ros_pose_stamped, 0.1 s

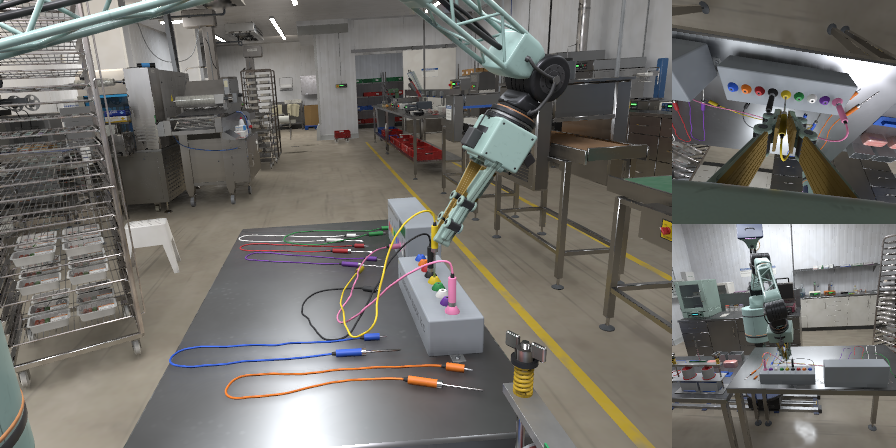R 391 -808 181, 0 51 -86, -100 -1 0, 12. Base. Camera -520 -578 473, 96 -1 -27, -3 -100 -6
pose: {position: {x: 0.3906, y: -0.8085, z: 0.1813}, orientation: {x: -0.685, y: 0.679, z: 0.186, w: 0.187}}
gripper: {position: 0.0122}
base: {forward: 0.0000, left: 0.0000, turn_left: 0.000}

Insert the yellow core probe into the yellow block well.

pose: {position: {x: 0.3905, y: -0.8085, z: 0.1533}, orientation: {x: -0.685, y: 0.679, z: 0.187, w: 0.187}}
gripper: {position: 0.0003}
